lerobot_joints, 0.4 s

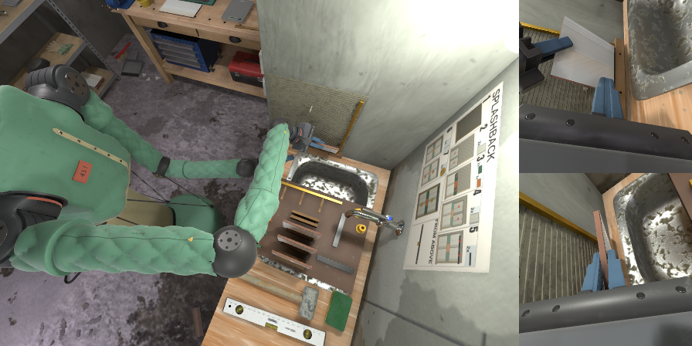R joints 89 14 -112 86 34 -70 -47, 955 65 172, 78 -13 -61, -44 -81 -39, 9. L joints 6 -6 -18 103 -49 -37 131, 831 62 94, 98 15 -13, -13 -2 -99, 0. Torso joints 866. Base. Camera 735 -379 1053, -5 38 -93, 99 -12 -10
{"right_j1.pos": 89.2, "right_j2.pos": 13.5, "right_j3.pos": -112.1, "right_j4.pos": 85.6, "right_j5.pos": 34.1, "right_j6.pos": -70.2, "right_j7.pos": -46.8, "right_grip.pos": 8, "left_j1.pos": 5.7, "left_j2.pos": -6.5, "left_j3.pos": -17.5, "left_j4.pos": 103.2, "left_j5.pos": -49.2, "left_j6.pos": -37.1, "left_j7.pos": 131.4, "left_grip.pos": 0, "t1.pos": 865.7, "forward.pos": 0.0, "left.pos": 0.0, "turn_left.pos": 0.0}

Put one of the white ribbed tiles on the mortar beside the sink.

{"right_j1.pos": 89.1, "right_j2.pos": 13.1, "right_j3.pos": -112.0, "right_j4.pos": 84.7, "right_j5.pos": 33.9, "right_j6.pos": -70.0, "right_j7.pos": -46.7, "right_grip.pos": 0, "left_j1.pos": 15.6, "left_j2.pos": -6.2, "left_j3.pos": -19.6, "left_j4.pos": 90.3, "left_j5.pos": -58.8, "left_j6.pos": -41.2, "left_j7.pos": 145.1, "left_grip.pos": 0, "t1.pos": 866.4, "forward.pos": -0.1, "left.pos": -0.1, "turn_left.pos": 0.0}
